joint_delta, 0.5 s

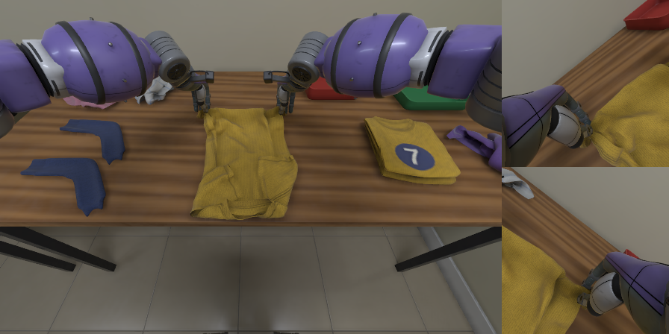R joints 127 24 -110 72 68 -50 59, 694 -97 74, 0 0 -100, 100 4 0, 0, tips 19 46 122, 21 60 127, 4 49 123, -13 50 122. L joints 124 31 -104 73 67 -50 49, 698 144 75, 0 0 -100, -100 8 0, 0, tips 19 -49 120, 21 -62 127, 3 -52 124, -13 -50 122. Torso joints 345. Base. Head 0 52. Camera 185 0 438, 62 0 -78, 0 -100 0

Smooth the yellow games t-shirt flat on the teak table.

R596571505599559461451500t503534478i498470486m500494496r500500500 L599569498619543437501500t502470480i498532485m501511495r500501500 T496 E500500
